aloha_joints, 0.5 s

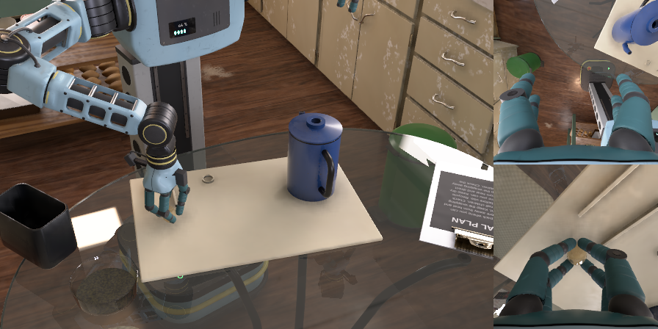R joints 100 63 -120 115 -95 69 114, 415 -261 794, 0 0 -100, -48 88 0, 1, tips 18 -7 132, 19 10 132, -19 15 131, -19 -11 131. L joints 152 59 -121 103 -56 107 -49, 393 291 1133, 0 0 -100, 0 -100 0, 112, tips 19 66 131, 19 -66 131, -19 -66 131, -19 66 131. Torso joints 626. Camera 1269 -639 1614, -66 45 -60, 57 82 0
[2.657, 1.035, -2.116, 1.803, -0.978, 1.869, -0.860, 1.00, 0.019, 0.066, 0.131, 0.019, -0.066, 0.131, -0.019, -0.066, 0.131, -0.019, 0.066, 0.131, 1.742, 1.092, -2.090, 2.011, -1.658, 1.207, 1.986, 0.01, 0.018, -0.007, 0.132, 0.019, 0.010, 0.132, -0.019, 0.015, 0.131, -0.019, -0.011, 0.131, 0.626]

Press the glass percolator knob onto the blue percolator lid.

[2.658, 1.036, -2.116, 1.804, -0.979, 1.869, -0.860, 1.00, 0.019, 0.066, 0.131, 0.019, -0.066, 0.131, -0.019, -0.066, 0.131, -0.019, 0.066, 0.131, 1.777, 1.087, -2.061, 2.029, -1.621, 1.254, 1.998, 0.00, 0.018, -0.003, 0.129, 0.019, 0.006, 0.130, -0.019, 0.009, 0.130, -0.019, -0.008, 0.130, 0.626]
